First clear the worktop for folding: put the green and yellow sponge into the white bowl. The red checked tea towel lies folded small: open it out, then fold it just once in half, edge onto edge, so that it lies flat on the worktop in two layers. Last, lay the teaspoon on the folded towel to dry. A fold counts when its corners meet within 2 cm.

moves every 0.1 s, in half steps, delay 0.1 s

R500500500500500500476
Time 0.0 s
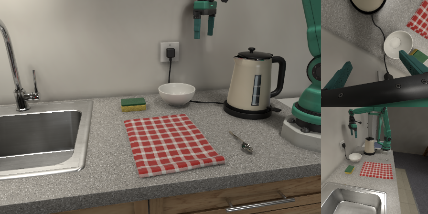C523 R540540515500600500444500417110

R482506490500518500500
R453514477500546500500
R426524463500572500500
R413526458500586500500
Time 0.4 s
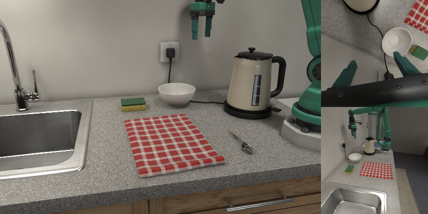C523 R535542513500600500433500426086

R412528456500590500500
R410528457500590500500
R412532456500590500500
R410534457500590500500
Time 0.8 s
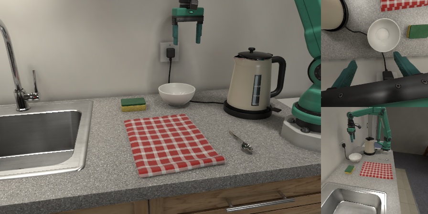C523 R519547505500600500403500475086

R413536458500590500500
R411536459500590500500
R414538460501590502500
R415542462501590502500
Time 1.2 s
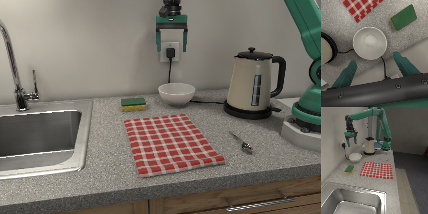C523 R505553499501600500402501521086

R418548464501590502500
R417552467500590500500
R420558468500590500500
R423562471500590500500
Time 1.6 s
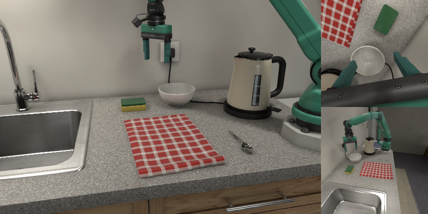C523 R491561493500600500426500567086

R427572474501588502500
R427580478501584502500
R426592481500566500500
R424600482500540500500
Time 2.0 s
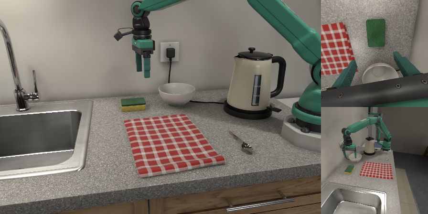C523 R477575488500600500473500596086

R441586485
R465552491
hold
R496502502
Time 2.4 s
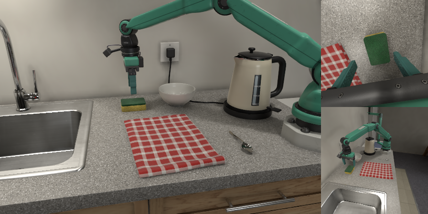C523 R469586486500600500480500598086

hold
R500500500
hold
R500520504500502500500
R501548513500506500500
R502572514
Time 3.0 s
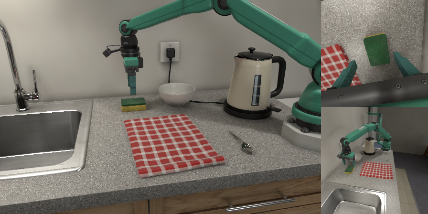C523 R469587486500600500480500598086

R503574512
R501566506
R499560503500500500476
R500546500
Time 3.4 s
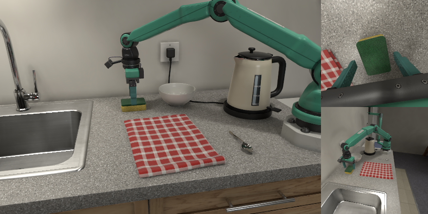C523 R469599488500600500482500598086

R500526500500496500463
R500508500501494502500
R502506499500492500496
R502506499500490500500
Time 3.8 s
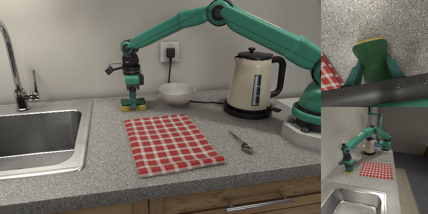C523 R469603488500600500480500598047

R502504499500490500490
R500504500500492500500
R502504499500496500507
hold
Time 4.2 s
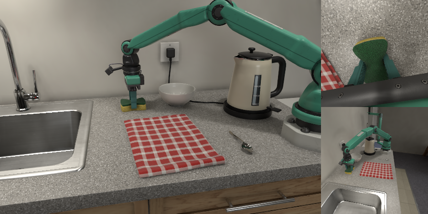C523 R469603488499600500476500597039

R502506499
hold
R500500500
hold
hold
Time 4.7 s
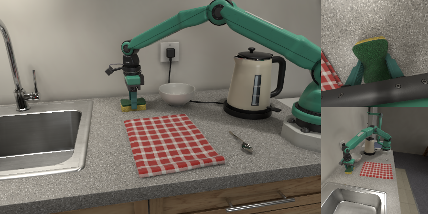C523 R469603488499600500475500597048

hold
hold
R513460499500498500500
R528418498500496500500
R546384504500492500500
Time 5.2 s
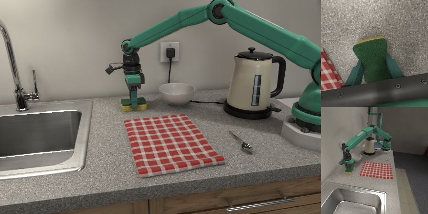C523 R471598488499600500475500597048

R562384507500488500500
R584410517500482500500
R604438526500476500500
R621470535499472498500
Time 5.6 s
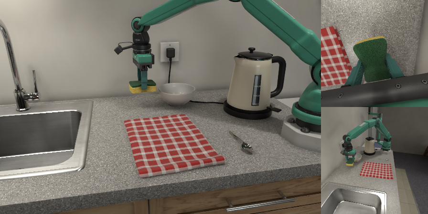C523 R481582490499600500468499595048

R626488537499470498500
R627502539499470498500
R618510537499470498500
R592534529499476498500
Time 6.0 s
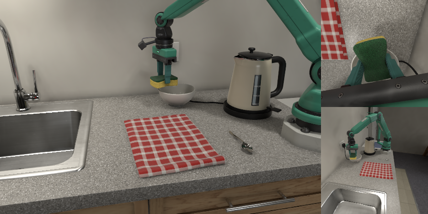C523 R505581497500600500450500586048

R561556519499484498500
R530574508
R512576503500498500500
R503566501
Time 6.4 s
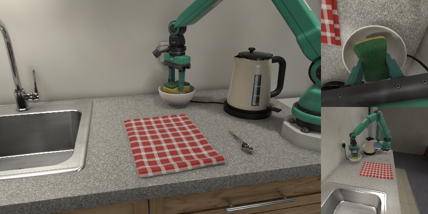C523 R513589500500600500444500583048

R500552500
R500532500
R500516500
hold
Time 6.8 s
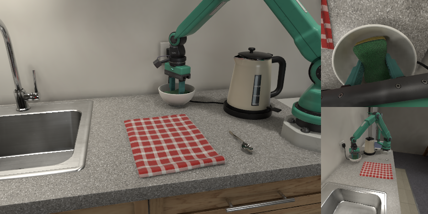C523 R513598500500600500444500583048

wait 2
R500500500500500500522
R500498500
R500496500500502500500
R500488500500506500500
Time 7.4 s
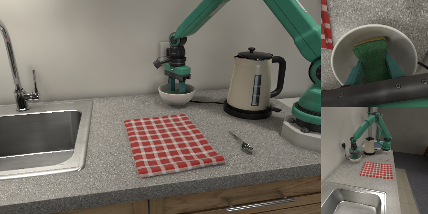C523 R513598500500600500444500583068

R500452500
R498414495
R493400466500502500500
R488416431500502500507
